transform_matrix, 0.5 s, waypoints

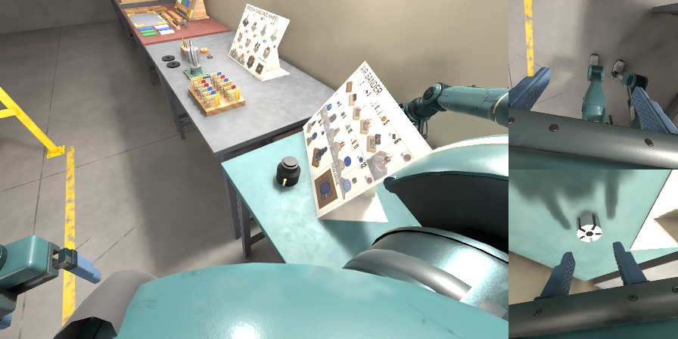R 389 -757 62, 46 -16 -88, 34 94 0, 52. L 318 200 154, -1 0 -100, 0 -100 0, 110. Base. Head -30 48. Camera 98 -39 527, 58 -33 -74, -50 -87 0
right matrix: -0.825 0.336 0.455 0.389 0.293 0.942 -0.163 -0.757 -0.483 -0.001 -0.875 0.062; gripper: 0.052
left matrix: 1.000 0.001 -0.008 0.318 0.001 -1.000 0.002 0.200 -0.008 -0.002 -1.000 0.154; gripper: 0.110
base: 0.000 0.000 0.000
head: -0.524 0.838

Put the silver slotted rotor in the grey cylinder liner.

right matrix: -0.822 0.344 0.454 0.386 0.300 0.939 -0.167 -0.757 -0.483 -0.001 -0.875 0.031
